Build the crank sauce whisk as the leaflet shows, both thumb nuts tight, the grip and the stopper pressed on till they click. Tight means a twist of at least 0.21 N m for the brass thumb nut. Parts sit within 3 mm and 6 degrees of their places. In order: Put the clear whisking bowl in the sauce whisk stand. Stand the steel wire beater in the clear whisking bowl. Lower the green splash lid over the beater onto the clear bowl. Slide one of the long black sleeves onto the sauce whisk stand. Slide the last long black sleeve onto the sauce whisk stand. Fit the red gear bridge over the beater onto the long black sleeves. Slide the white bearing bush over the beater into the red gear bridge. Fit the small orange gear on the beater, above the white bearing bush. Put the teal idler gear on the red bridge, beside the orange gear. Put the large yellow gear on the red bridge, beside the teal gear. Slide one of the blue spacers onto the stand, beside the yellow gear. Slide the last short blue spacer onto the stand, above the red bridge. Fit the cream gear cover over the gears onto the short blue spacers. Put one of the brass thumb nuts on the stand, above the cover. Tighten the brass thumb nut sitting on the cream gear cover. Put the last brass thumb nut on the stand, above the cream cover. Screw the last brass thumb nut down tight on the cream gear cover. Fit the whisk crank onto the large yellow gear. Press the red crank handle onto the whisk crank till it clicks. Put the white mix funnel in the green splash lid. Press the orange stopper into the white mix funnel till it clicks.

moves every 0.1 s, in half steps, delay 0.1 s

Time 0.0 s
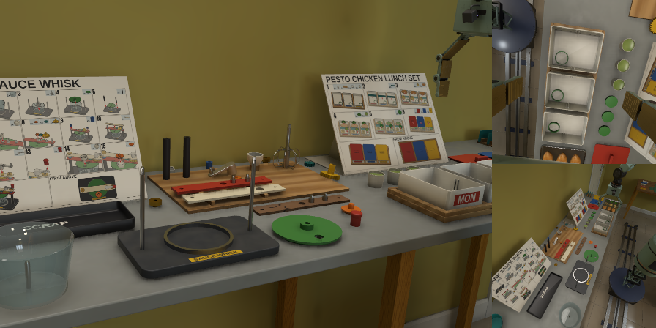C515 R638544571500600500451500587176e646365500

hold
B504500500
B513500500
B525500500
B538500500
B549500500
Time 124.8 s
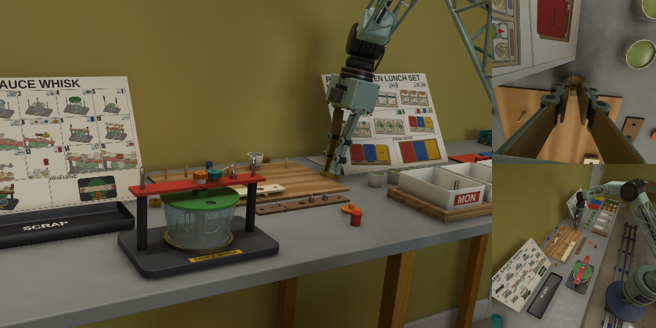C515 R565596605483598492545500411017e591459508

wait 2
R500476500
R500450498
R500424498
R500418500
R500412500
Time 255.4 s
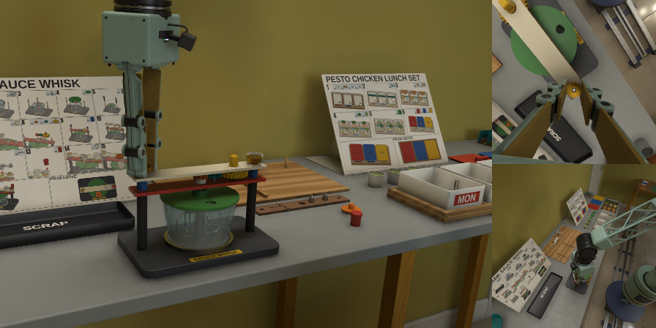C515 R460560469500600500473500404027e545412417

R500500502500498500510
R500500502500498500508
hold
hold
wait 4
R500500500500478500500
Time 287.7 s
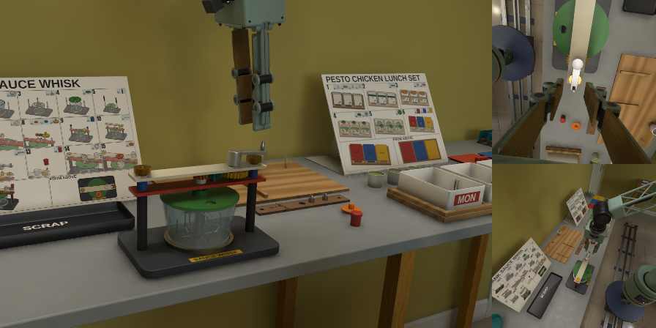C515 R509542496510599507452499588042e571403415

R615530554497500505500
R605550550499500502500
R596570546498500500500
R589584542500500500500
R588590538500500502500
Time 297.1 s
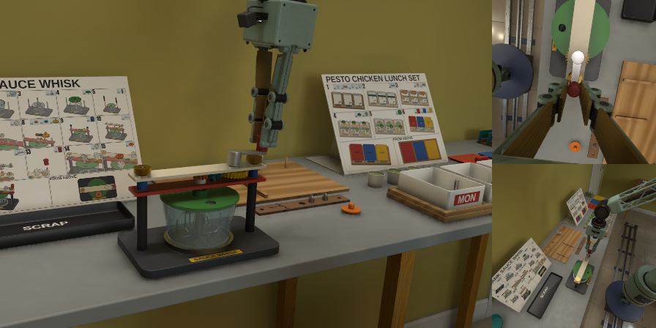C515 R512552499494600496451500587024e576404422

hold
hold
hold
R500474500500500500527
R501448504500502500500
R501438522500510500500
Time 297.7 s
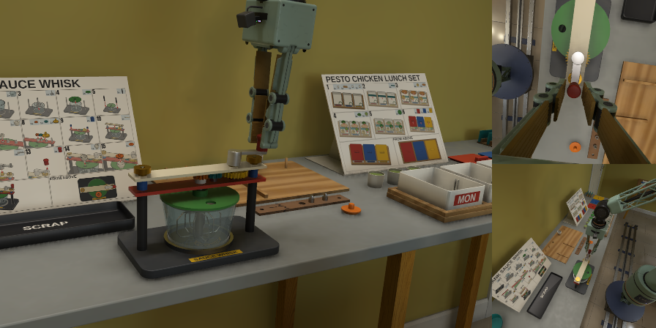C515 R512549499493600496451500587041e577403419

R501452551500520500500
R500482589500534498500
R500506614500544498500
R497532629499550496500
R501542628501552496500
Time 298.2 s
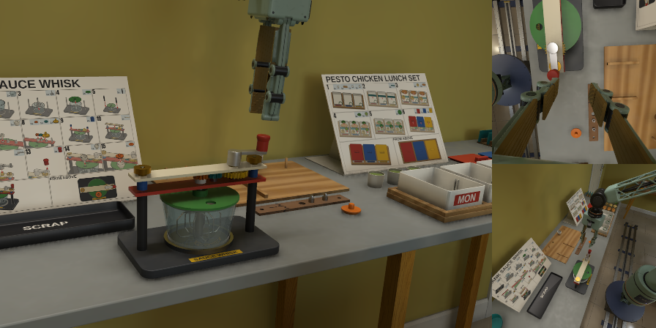C515 R512541514493600497472501596060e575405427

R501550626503550497500
R500554624505548497500
R500554624505550497500
R500556624506550499500
R502556623506548499500
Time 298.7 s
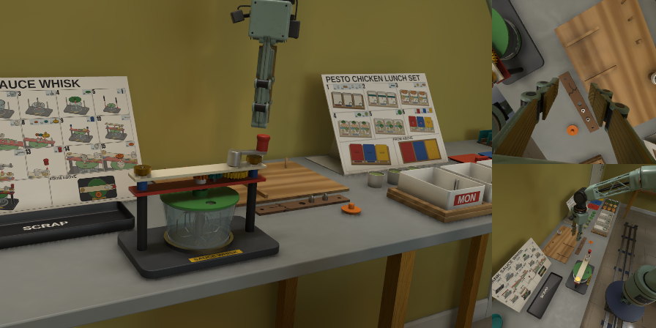C515 R512553546496600498516503599060e566419454

R502556623506548499500
R498556624505550497500
R500556624505550497500
R498556622506548499500
R500558622504548499500
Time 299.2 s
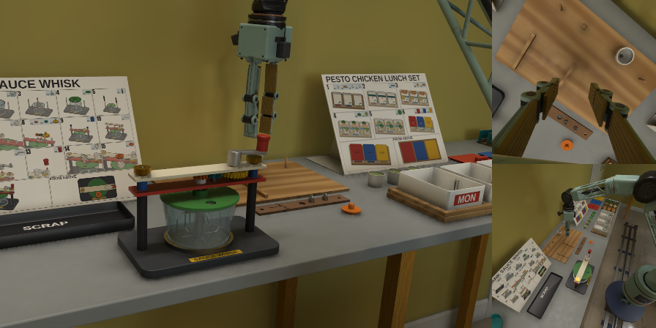C515 R511566578499600499557502582060e559438479

R502556621504548499500
R502554615504544499500
R500544591506536500500
R500534564506524500500
R500518533506512500500
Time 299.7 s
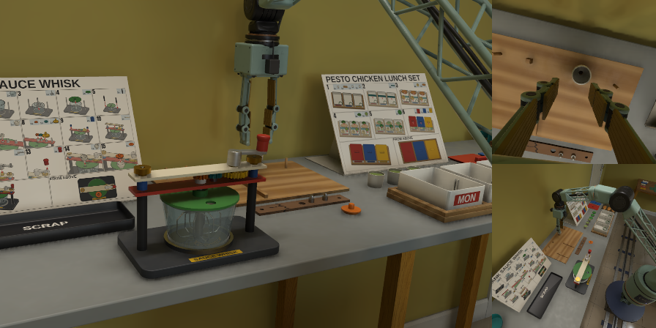C515 R511579606500600498584501554060e555463502

R499508513504504501500
hold
R500500500
R500506500
R500528500
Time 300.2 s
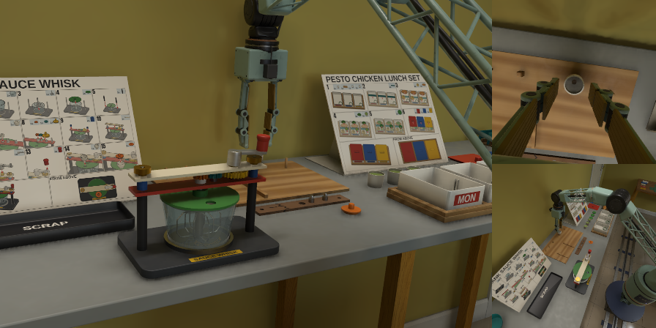C515 R511581610500600500587500549060e555467505

R500548500
R500548502
R502528500502500500500
R500510500
hold
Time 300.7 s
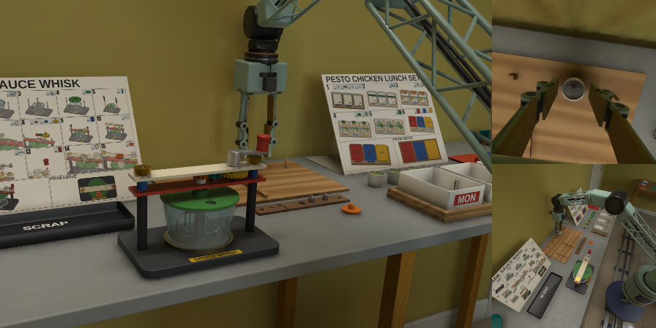C515 R512590610500600500587500549060e554469506

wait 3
R500502500500500500460
R500500500500500500460
R500500500500500500460
hold
R500500500500500500460
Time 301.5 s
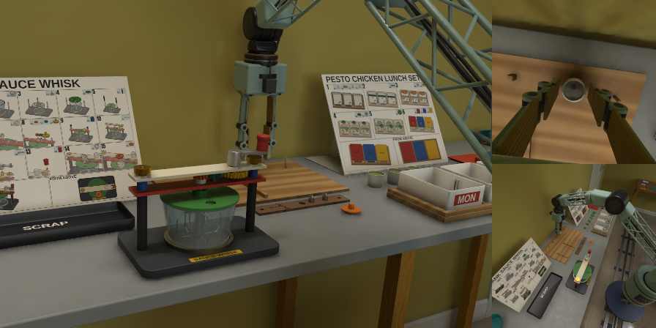C515 R511590610500600501587500549051e554469506

R500502500500500500490
R500502500500500500490
R500502500500500500490
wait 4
R500480500
R499456496
R496430474
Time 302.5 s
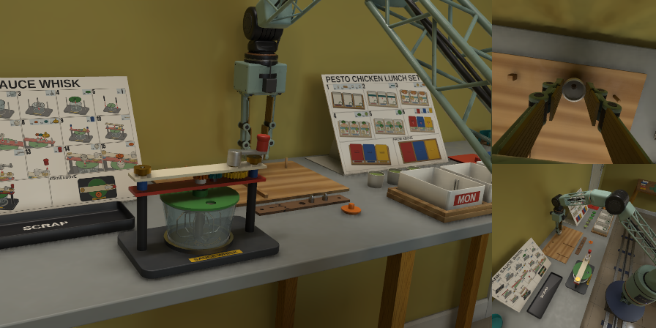C515 R511589610500600501587500549043e554468506

R491424447
R484428413
R481440391
R480448379
R480448379
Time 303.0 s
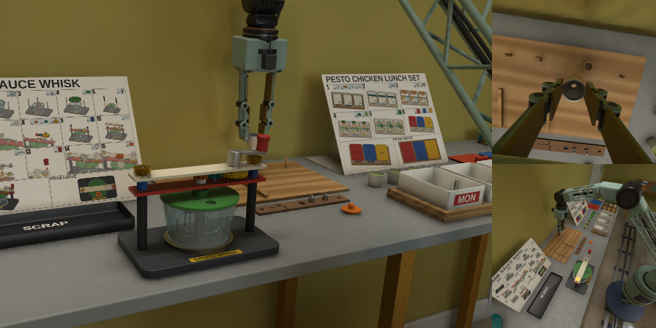C515 R509572594499600503587499549043e556449490

R478448380
R478450380
R478450380
R479448382
R479448382
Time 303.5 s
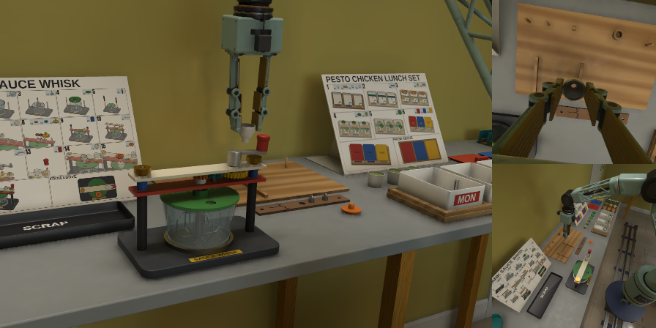C515 R503559563500600503587499549043e557428466

R480450379
R478450380
R478450380
R479450382
R479450382
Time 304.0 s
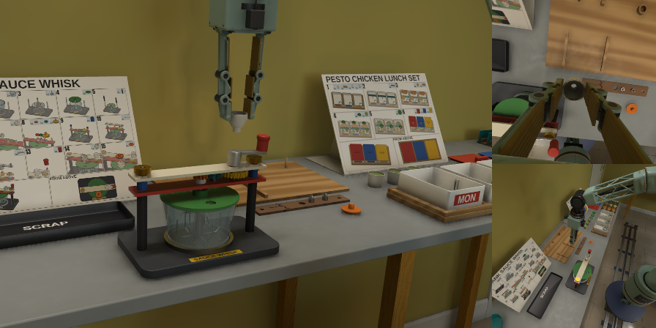C515 R498546532500600503587499549043e562414441

R480454387
R480460398
R482476403
R482494403
R479514394
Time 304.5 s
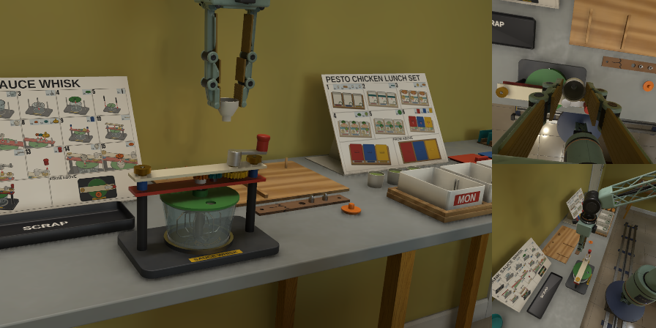C515 R493535503500600503587499549043e567405421

R477528384
R479546394
R484560413496500501500
R490564451
R495554481
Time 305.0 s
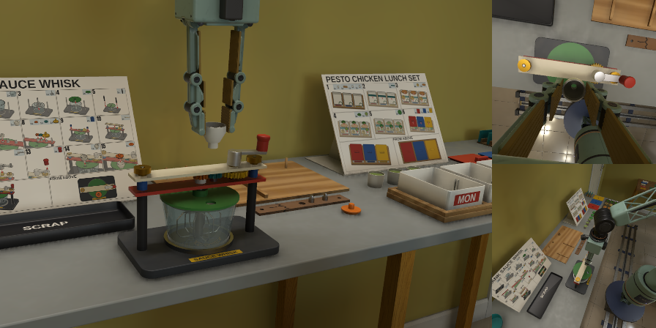C515 R489544477501600503587498549043e569403410

R498534499
hold
hold
hold
R505512495500500502500
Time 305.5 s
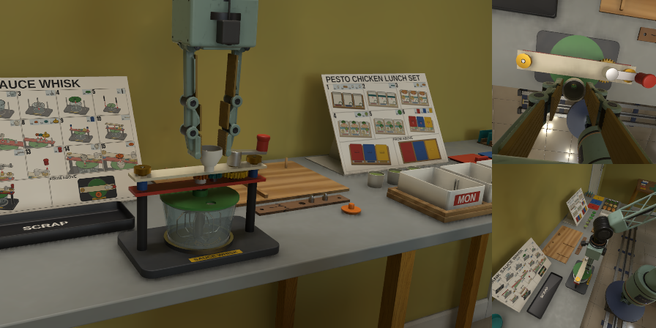C515 R488552475500600501587500549043e566404412

R510526491499500502500
R508540492
R503546497
R500550500
R500548500
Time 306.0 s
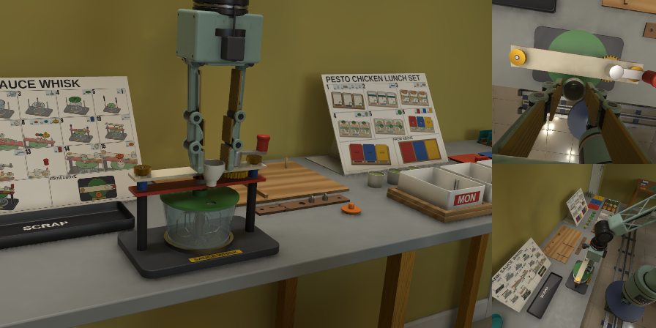C515 R490559473499600500587501549043e564404414

R500536498502500500500
R498524499
R500518500504500499500
R498524500
hold
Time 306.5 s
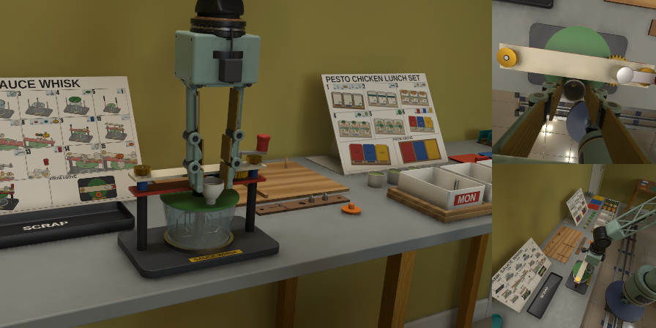C515 R490566473500600501587500549043e561406416

hold
hold
hold
R498510507500500502500
R498502507
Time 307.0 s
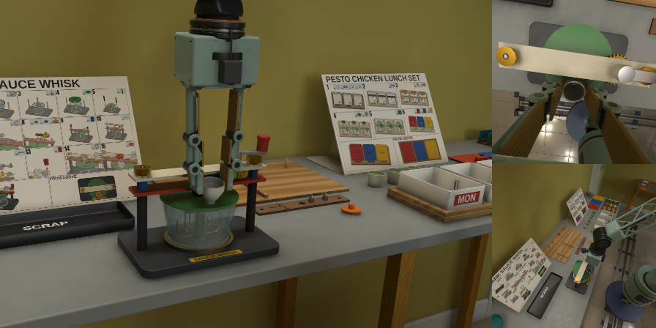C515 R490567472500600501587499549043e560406416

R498500507500500502500
R499502502
R499506502502500500500
R498510500
R498512500
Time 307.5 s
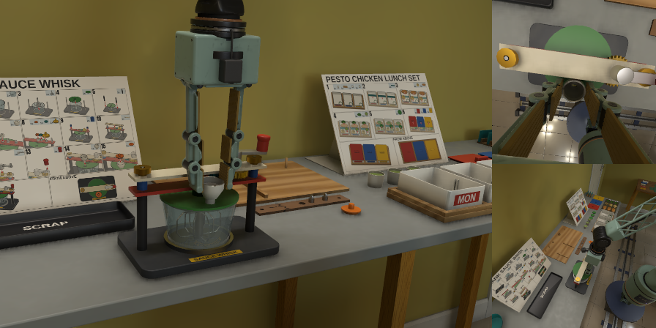C515 R489566473499600501587500549043e561406416

hold
hold
R499506502502500500500
R499500502
hold
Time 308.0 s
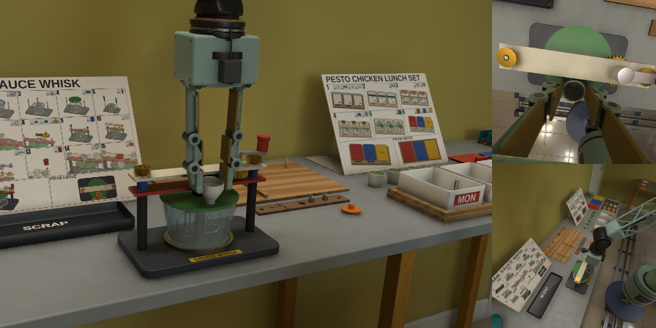C515 R489566473500600502587499549043e560406416

hold
R500506502
R500508502500500500500
R500510502
hold
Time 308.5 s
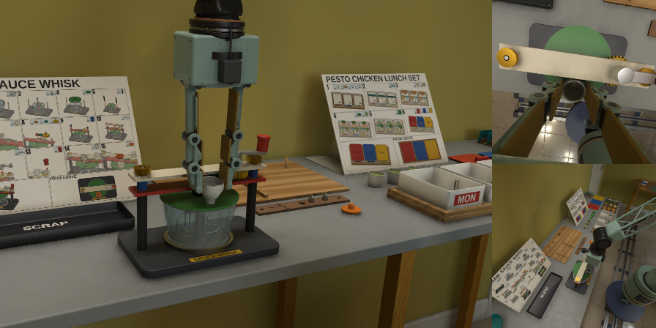C515 R489566473500600502587499549043e560406416

R500510502500500500500
hold
R500508502
R500504502498500500500
R499500504
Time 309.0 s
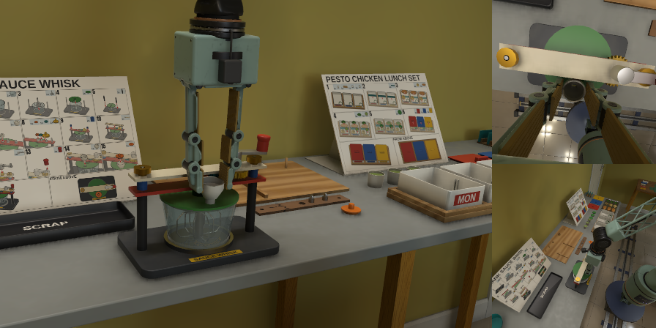C515 R489566473500600501587499549043e560406416

hold
hold
R500506500
R500510500502500500500
R500510500502500500500
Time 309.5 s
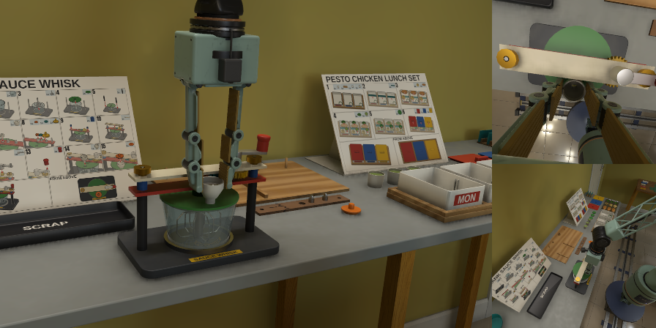C515 R489566473500600500587500549043e560406416

hold
hold
R500504500502500500500
R500500498
hold
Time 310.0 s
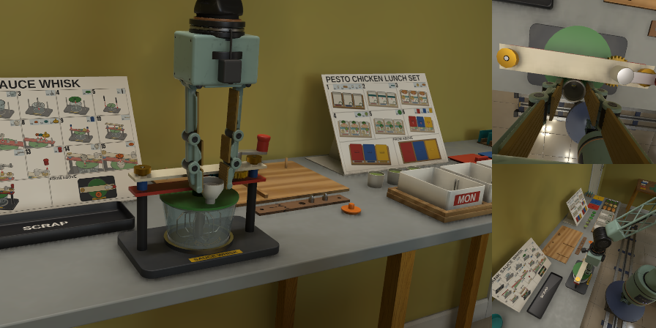C515 R489566473500600502587499549043e561406416

hold
R500504502498500500500
R500508502
hold
hold
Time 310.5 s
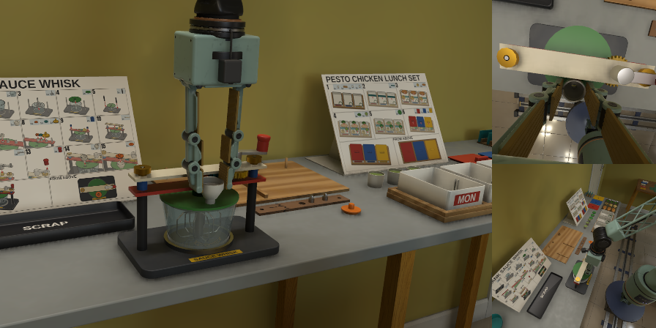C515 R489566473500600502587500549043e561406416

R500504502498500500500
R500500502
hold
hold
R500504500502500500500
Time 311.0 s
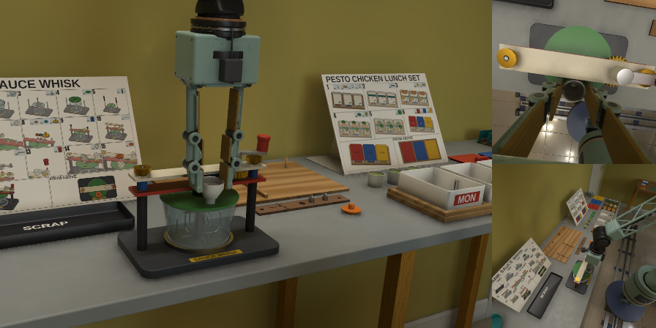C515 R489566473499600501587500549043e561406416

R498508500
R498510500
hold
hold
R500504500502500500500
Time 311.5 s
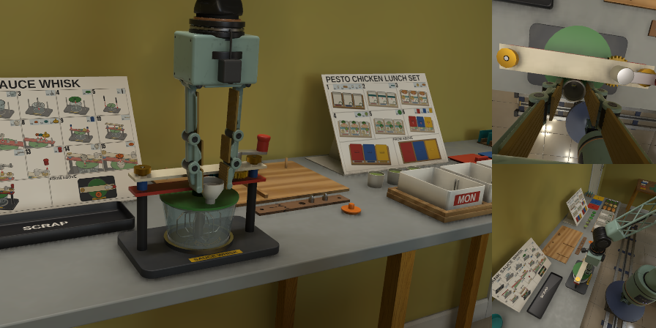C515 R489566473500600501587499549043e560406416

R500500500
hold
R500500502
R500504502
R500508502
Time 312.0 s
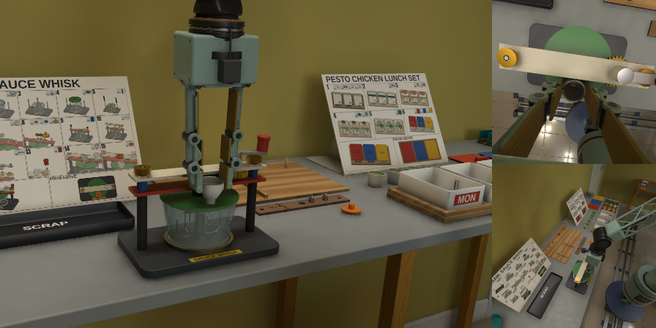C515 R489566473500600502587499549043e560406415

R500510502500500500500
hold
hold
R500494502
R500476502
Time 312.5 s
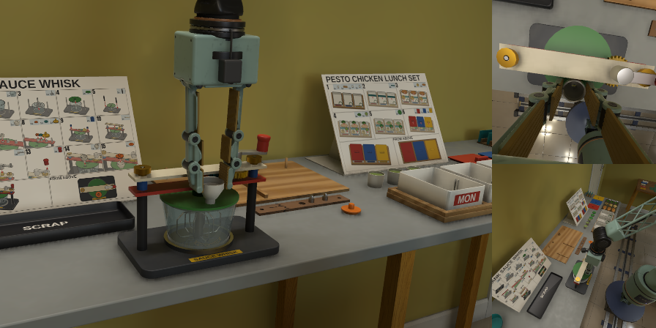C515 R489566473500600502587499549043e560406416

R500460500
R500454500
R499454502498500499500
R496458507495500497500
R487466516491500496500
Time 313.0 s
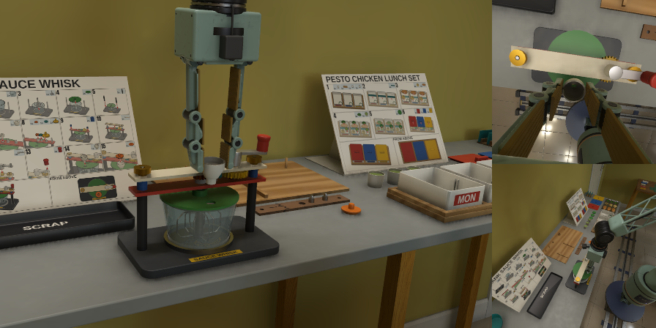C515 R489556473500600501587499549043e565404412

R482476519488500495500
R487488516490500494500
R495498505495500497500
hold
hold
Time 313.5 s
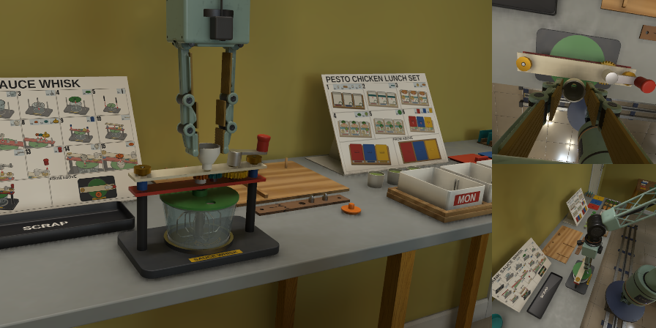C515 R487552477503600495587500549043e562406417

R508504490502500500500
R514512480503500497500
R512526483
R506540490
R500548500
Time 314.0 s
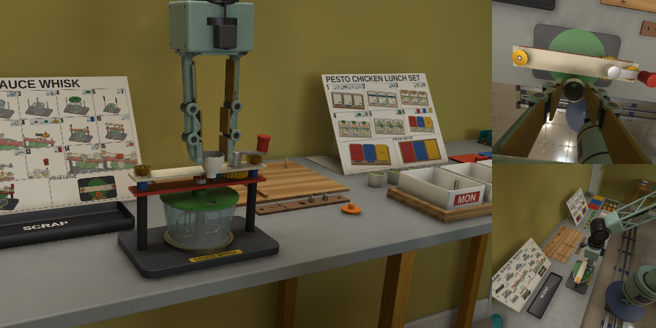C515 R489555474504600497587498549043e562405415

R500546500
R500540500
R500530500500500502500
R500514500
R502504500
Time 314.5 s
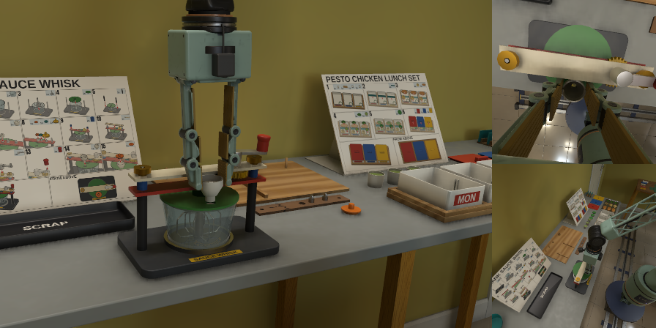C515 R489566474504600496587498549043e557408419

hold
hold
R500500500498500500500
hold
R500502502497502503500
R500506500
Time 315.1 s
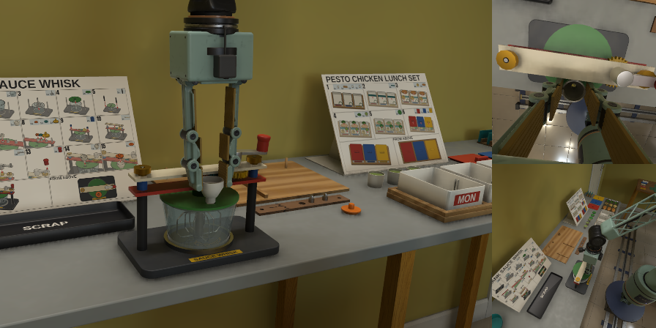C515 R489566474504600496587499549043e558408419

R500508500
R500508500
hold
hold
hold
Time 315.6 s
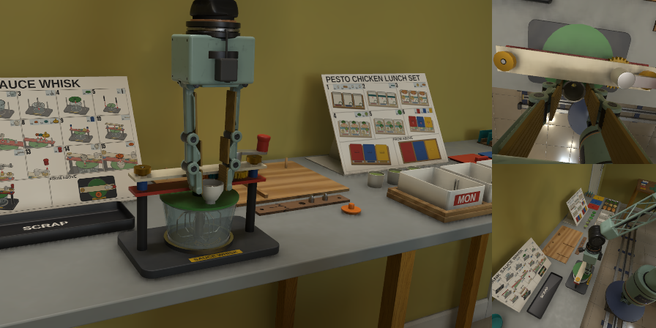C515 R489567474502600494587501549043e557408420

R502504500
R501510498
R501510498
R500506500
hold
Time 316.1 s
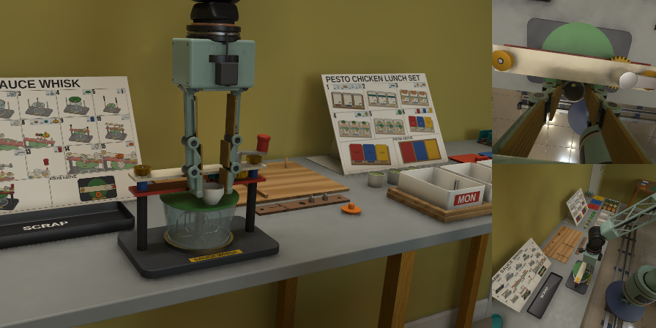C515 R489569473503600494587500549043e557408420

R500502500
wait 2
R500502500500498500510
R500502500500498500508
R500502500500500500500
hold
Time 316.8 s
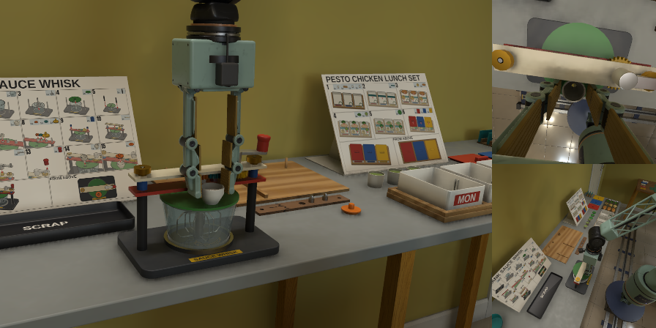C515 R489569473503600495587500549051e557408421

hold
hold
R500474500
R500444500
R502418500
R503412503
